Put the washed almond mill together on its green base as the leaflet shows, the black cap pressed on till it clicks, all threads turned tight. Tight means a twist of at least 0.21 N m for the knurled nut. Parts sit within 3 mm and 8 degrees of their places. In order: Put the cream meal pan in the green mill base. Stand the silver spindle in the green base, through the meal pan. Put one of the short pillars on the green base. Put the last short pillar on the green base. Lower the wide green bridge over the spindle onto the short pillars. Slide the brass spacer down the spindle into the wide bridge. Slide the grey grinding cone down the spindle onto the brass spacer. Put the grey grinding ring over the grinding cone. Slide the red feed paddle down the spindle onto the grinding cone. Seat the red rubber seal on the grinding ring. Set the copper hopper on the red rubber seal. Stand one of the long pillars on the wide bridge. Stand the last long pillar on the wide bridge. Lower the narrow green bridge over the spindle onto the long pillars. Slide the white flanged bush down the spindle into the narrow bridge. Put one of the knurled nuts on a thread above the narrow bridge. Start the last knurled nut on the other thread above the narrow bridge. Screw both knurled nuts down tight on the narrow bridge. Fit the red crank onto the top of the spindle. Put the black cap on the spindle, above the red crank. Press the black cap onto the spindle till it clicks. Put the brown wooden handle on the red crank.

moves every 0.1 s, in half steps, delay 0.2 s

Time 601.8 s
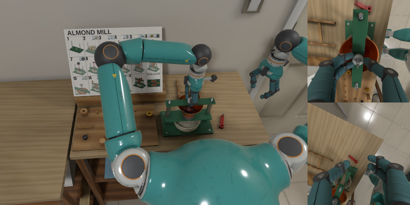C550 R611667406500600500552500415042t500470645i512529647m488529647e670631367 L543680401502600501509501400021t500519646i512480646m488483646e469612385

Lt500509500i500493500
Lm500494500
Lm500499500
L500492500
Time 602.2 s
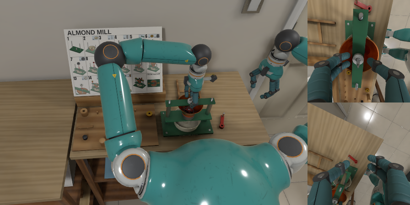C550 R611667406500600500552500415042t500470645i512529647m488529647e670631367 L543680401502600501509500400042t500529645i512471646m488471646e469612385

L500480500
L496462501
L489444502
L467440506
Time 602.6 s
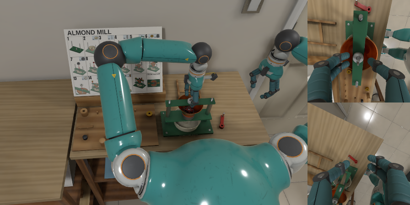C550 R611667406500600500552500415042t500470645i512529647m488529647e670631367 L543678401502600500509500400043t500530645i512471646m488471646e469611385

L440452512e451486474
L416478519e434498474
L405508521e423516476
L405536521499500501500e424532481
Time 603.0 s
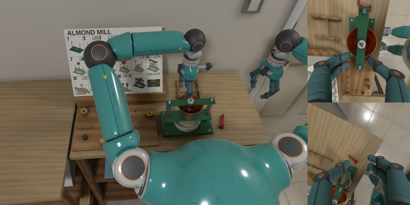C550 R611667406500600500552500415042t500470645i512529647m488529647e670631367 L533666403502600501509501400043t500530645i512471646m488471646e463608381

R500500500 L410556521e431538482
L420572520e440540485
L432580518e451540489
L444588514e461540493
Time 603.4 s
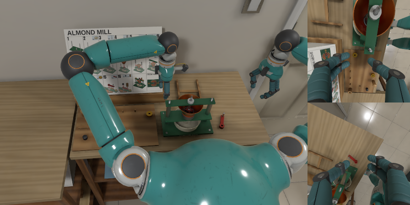C550 R611667406500600500552500415042t500470645i512529647m488529647e670631367 L513675408502600500509500400043t500530645i512471646m488471646e447614376

L457596510499500501500e469542499
L470592506e481542507
L483582505e490536510
L491564503e497522508
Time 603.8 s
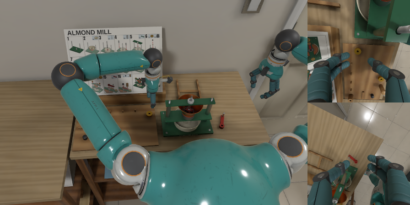C550 R611667406500600500552500415042t500470645i512529647m488529647e670631367 L502695410501600500509499400043t500530645i512471646m488471646e438623374

L497546500e498518507
L500528500e500512506
hold
L500500500
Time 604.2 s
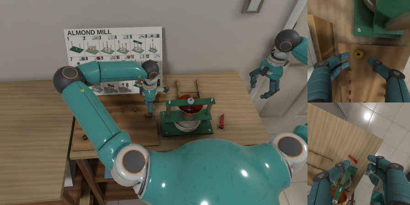C550 R611667406500600500552500415042t500470645i512529647m488529647e670631367 L500708411501600499509499400043t500530645i512471646m488471646e436629376

hold
hold
L499508501
L499518501
L500528500
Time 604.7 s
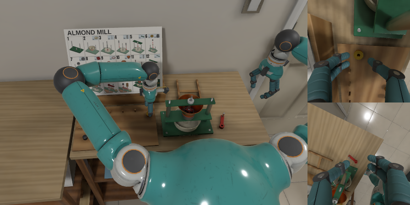C550 R611667406500600500552500415042t500470645i512529647m488529647e670631367 L500709411501600500509500400043t500530645i512471646m488471646e436629377

L500532500
L500530500
L500522500
L500510500
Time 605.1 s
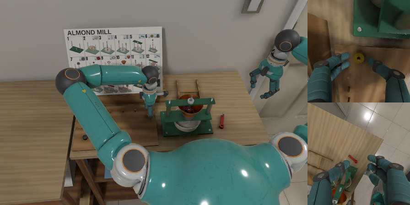C550 R611667406500600500552500415042t500470645i512529647m488529647e670631367 L500715411501600499509499400043t500530645i512471646m488471646e436632378

hold
L500500500
hold
Lt500497500i500504500m500503500
Lt500496500i500505500m500504500
Lt500496500
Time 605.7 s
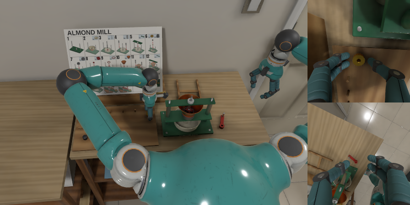C550 R611667406500600500552500415042t500470645i512529647m488529647e670631367 L500717411501600500509500400043t500530645i512471646m488471646e437634378

Lt500496500i500505500m500504500
Lt500496500i500505500m500504500
Lt500496500i500505500
Lt500496500i500505500m500504500
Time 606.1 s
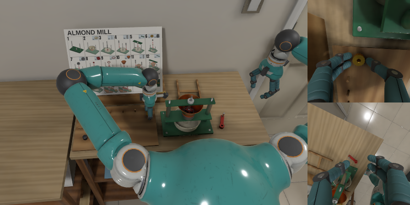C550 R611667406500600500552500415042t500470645i512529647m488529647e670631367 L500717411501600500509500400033t500525645i512476646m488475646e437634378

Lt500496500i500505500
Lt500496500i500505500m500503500
Lt500501500i500499500m500503501
Li500499500m500503501
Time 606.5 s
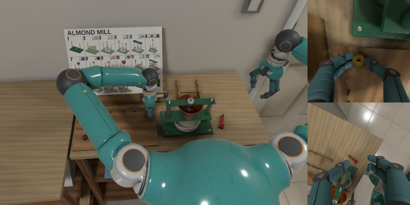C550 R611667406500600500552500415042t500470645i512529647m488529647e670631367 L500717411501600500509500400025t500522645i512481647m488479646e437634378

Lm500504501
Lm500505500
Lm500506500
Li500501499m500501499
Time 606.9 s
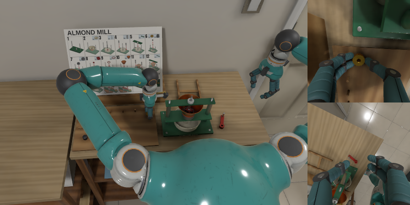C550 R611667406500600500552500415042t500470645i512529647m488529647e670631367 L500717411501600500509500400025t500523645i512480647m488482647e437634378

Lt500495499i500505499m500503499
Lt500492498i500506498m500504498
Lm500505498
L500498500t500493498i500506499m500506498
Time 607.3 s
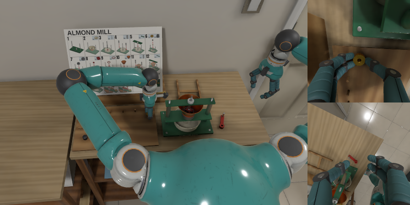C550 R611667406500600500552500415042t500470645i512529647m488529647e670631367 L500717411501600500509500400023t500522645i512482646m488484647e437634378

L500486500t500491497i500507498m500507498
L500472500t500490496i500508497m500508497
L501450499500502500500i500508497
L504430499500504500500e500466486
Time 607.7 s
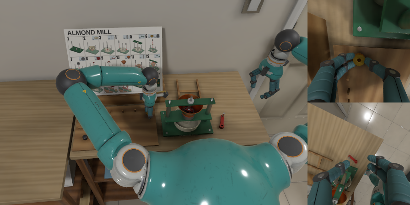C550 R611667406500600500552500415042t500470645i512529647m488529647e670631367 L500715411501600500509500400021t500521645i512482647m488485646e437633378

L511410498500508500500t500489497i500509497m500508497e505456485
L519400496499512501500t500488496i500510497m500510497e512456489
L533396497499514501500t500486495i500511496m500511496e523458498
L545400496500516500500i500512496e534458504
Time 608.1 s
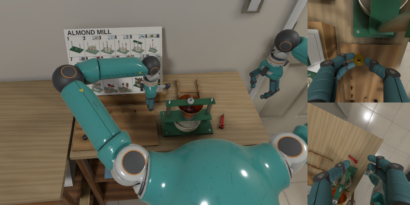C550 R611667406500600500552500415042t500470645i512529647m488529647e670631367 L502698411501600500505500400020t500521645i512483646m488485646e437627375

L557410493500520500500e542460510
L571416491500522500500t500486495e555462517
L581426490500520500500e566464520
L589436490500520500500e576468522
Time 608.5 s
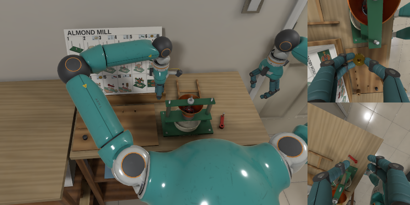C550 R611667406500600500552500415042t500470645i512529647m488529647e670631367 L512678410501600500491500400020t500521645i512483646m488486646e443617376

L597448489500522500500e583474524
L599458489500522500500e587478522
L605470489500520500500e593482520
L608482489501518499500e596490517
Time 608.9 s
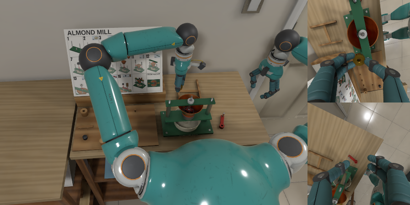C550 R611667406500600500552500415042t500470645i512529647m488529647e670631367 L532665407500600500475500403020t500521645i512483646m488486646e459610381

L606498488501516499500e596498514
L602512489501516499500e593504511
L582530491500512500500e573512511
L555544495500506500500e549520511
